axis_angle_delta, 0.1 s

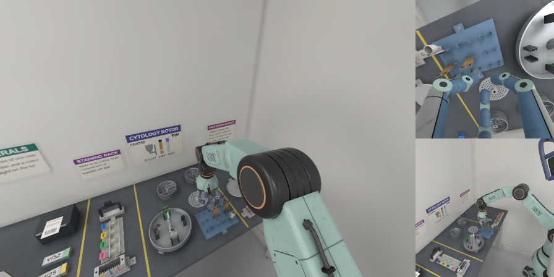R 553 162 123, 0 0 -100, 44 90 0, 24, tips 0 -20 146, 17 10 147, -17 10 146. Base. Head -5 30. Camera 64 202 720, 87 -8 -49, -9 -100 0

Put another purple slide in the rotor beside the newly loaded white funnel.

position: 1.6 -2.1 -1.1; rotation: 0.00 0.00 1.00 16.5; gripper: 2.4; thumb: 0.0 0.1 0.0; index: 0.0 0.0 0.0; middle: 0.0 0.0 0.0
